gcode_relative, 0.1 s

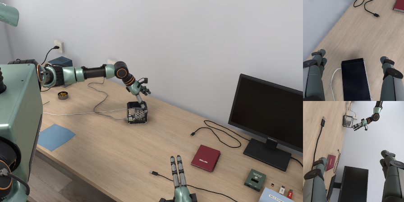R 588 17 147, 15 99 -1, -22 5 97, 126, tips 0 -75 146, 12 74 147, -12 74 147. L 563 554 127, 57 0 -82, -22 -96 -15, 126, tips 0 75 145, 12 -74 147, -12 -74 147. Camera 318 -655 915, 19 82 -54, 98 -19 5

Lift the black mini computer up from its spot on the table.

T2 G91 G1 X-6.5 Y2.1 Z-0.2 A-0.8 B2.7 C0.7 S126.1
